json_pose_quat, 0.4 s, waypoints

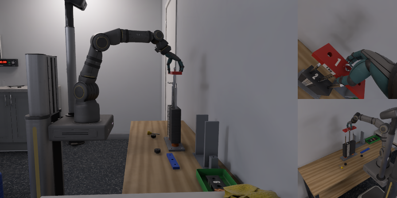R 536 112 431, -1 1 -100, 100 2 -1, 45, tips 12 11 105, 20 69 105, 5 69 106. Base. Camera 351 -1188 438, 3 99 -13, 100 -3 0
{"arm": {"position": [0.536, 0.112, 0.431], "rotation": [0.007, -0.699, -0.715, 0.000], "gripper": 0.045, "thumb": [0.012, 0.011, 0.105], "index": [0.020, 0.069, 0.105], "middle": [0.005, 0.069, 0.106]}, "base": [0.000, 0.000, 0.000]}

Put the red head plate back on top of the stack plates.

{"arm": {"position": [0.535, 0.112, 0.422], "rotation": [0.000, -0.699, -0.715, -0.001], "gripper": 0.030, "thumb": [0.018, 0.055, 0.087], "index": [0.018, 0.045, 0.100], "middle": [0.004, 0.045, 0.098]}}
